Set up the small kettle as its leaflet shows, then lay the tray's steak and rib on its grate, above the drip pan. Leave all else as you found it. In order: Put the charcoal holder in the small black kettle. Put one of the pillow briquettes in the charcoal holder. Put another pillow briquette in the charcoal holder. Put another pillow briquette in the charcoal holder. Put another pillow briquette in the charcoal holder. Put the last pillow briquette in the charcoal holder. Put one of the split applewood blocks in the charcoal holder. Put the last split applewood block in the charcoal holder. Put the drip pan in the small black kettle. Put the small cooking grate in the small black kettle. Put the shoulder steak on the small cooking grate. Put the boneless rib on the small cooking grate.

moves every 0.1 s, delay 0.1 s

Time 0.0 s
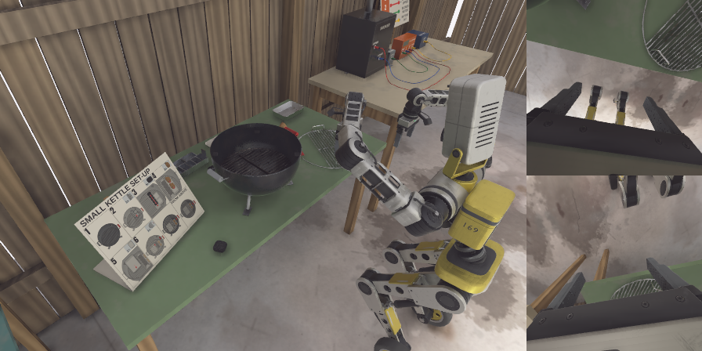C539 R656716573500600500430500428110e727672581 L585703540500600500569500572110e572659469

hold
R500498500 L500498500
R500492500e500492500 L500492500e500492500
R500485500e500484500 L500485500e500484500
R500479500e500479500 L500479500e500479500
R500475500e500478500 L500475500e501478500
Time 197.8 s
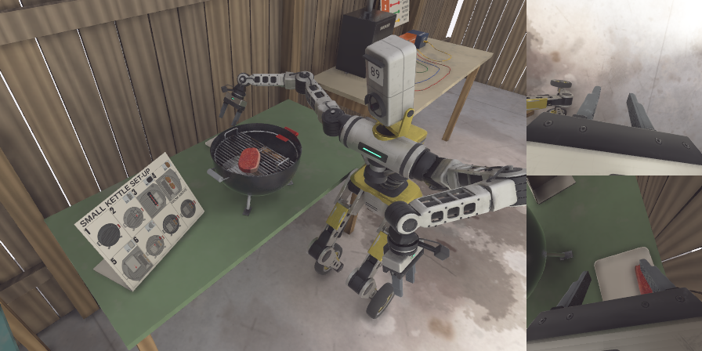C539 R450720616456582464433497575088e543669616 L595694373521595478428500430048e652635405

R487530536495513504500
R490524529496510503500
R493515519498506502500
R496508509499503501500
hold
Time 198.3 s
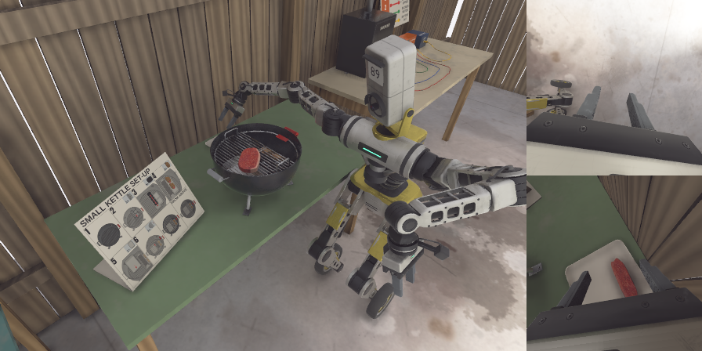C539 R444732631445577467448500585088e535678612 L595694373521595478428500430048e652635405

hold
hold
hold
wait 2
R501500501
hold
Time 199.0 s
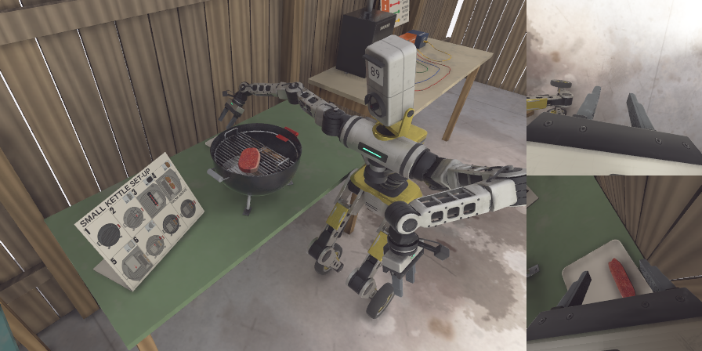C539 R444733631445577467449500586088e535678612 L595694373521595478428500430048e652635405

hold
hold
R500516500500501500472
R500533500
R499539501e489523493
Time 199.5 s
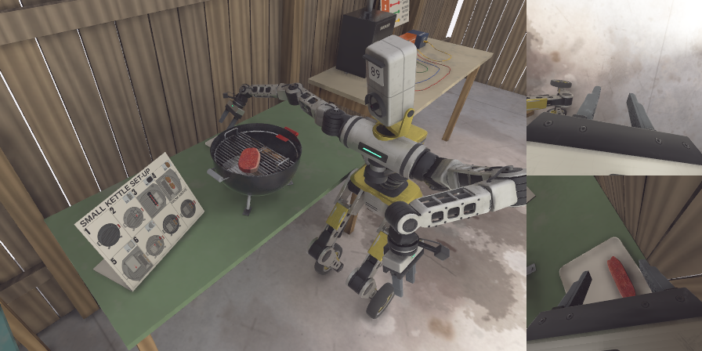C539 R444740631445577467449500586059e534681612 L595694373521595478428500430048e652635405

R499536501
R499529500
R500522501
R500514501
R500508501
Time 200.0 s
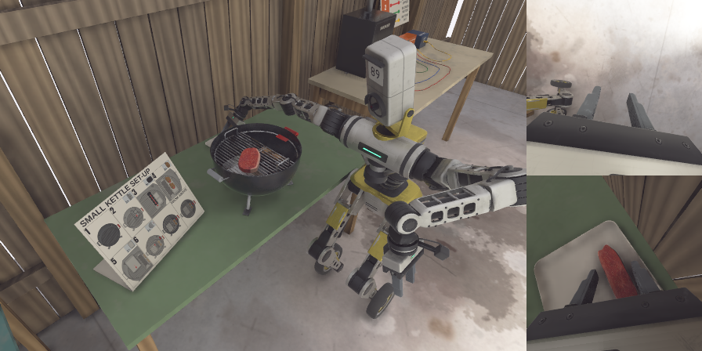C539 R444754631445576467449500586060e528691607 L595694373521595478428500430048e652635405

R501504501
hold
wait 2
R500500500500500500466
hold
hold
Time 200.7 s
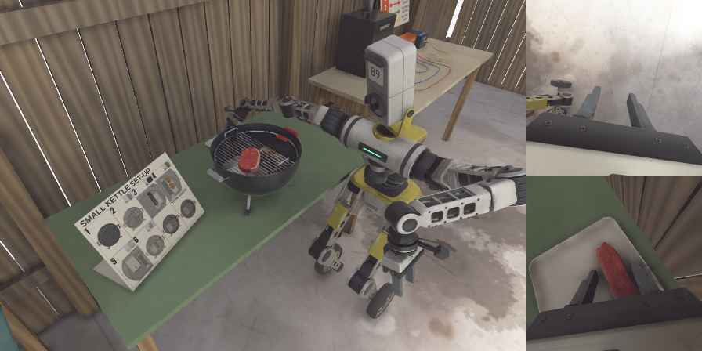C539 R444755632445577467449500586045e528693606 L595694373521595478428500430048e652635405

hold
R500500499
R500490498
R501478497e515489513
R501471496e517488513
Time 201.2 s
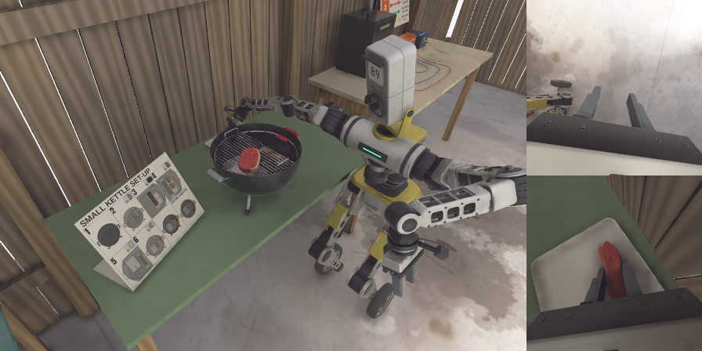C539 R444752631445577467449500586028e532690609 L595694373521595478428500430048e652635405

R502466491
R503462483
R504458477
R505455472
R506455469
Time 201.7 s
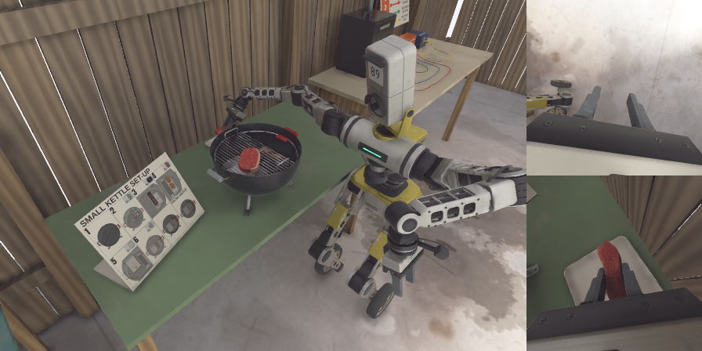C539 R446732623445577468449500586028e545678617 L595694373521595478428500430048e652635405

R507455468e519483506
R507455468
R506455468
R507456468500500500500
R507456468
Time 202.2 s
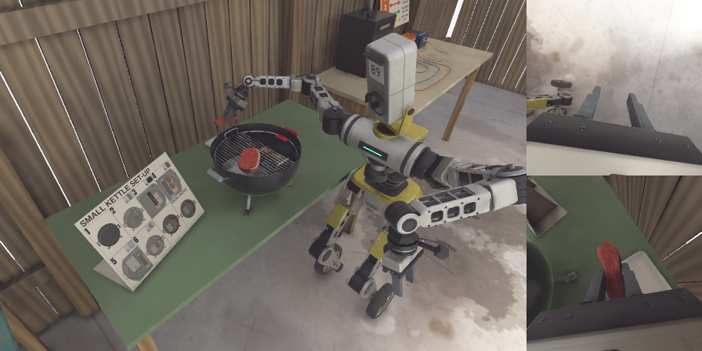C539 R450707606445577468450500586028e553667619 L595694373521595478428500430048e652634405

R507456469
R506456468499500500500
R507461465
R508470462
R509481457500501500500
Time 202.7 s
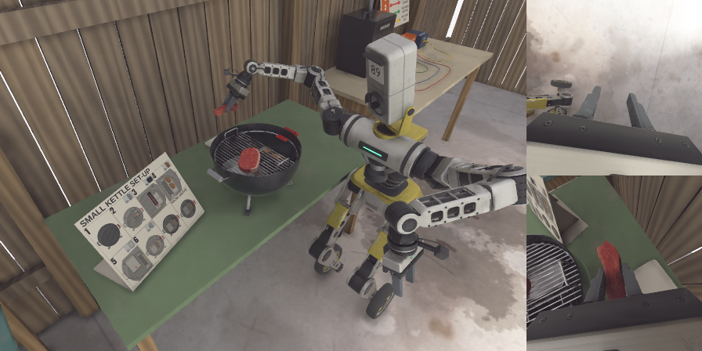C539 R455685588444577468450500587028e554658618 L595694373521595478428500430048e652634405

R511492451e499491496
R511498447e496494496
R511499446
R511501447
R512504448
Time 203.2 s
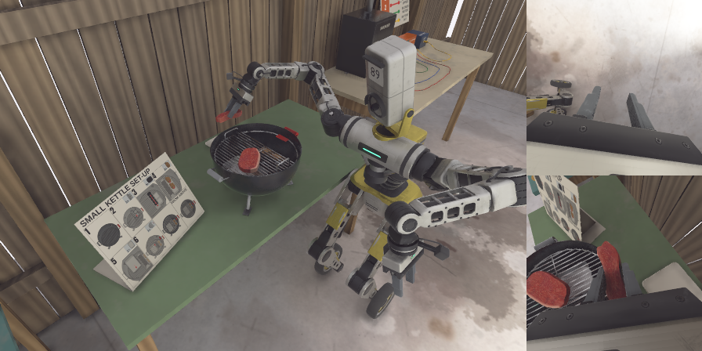C539 R461681560444577469451499587028e551653615 L595694373521595478428500430048e652635405

R511509449
R510515452
R508516461499500500500
R506511474
R504506486
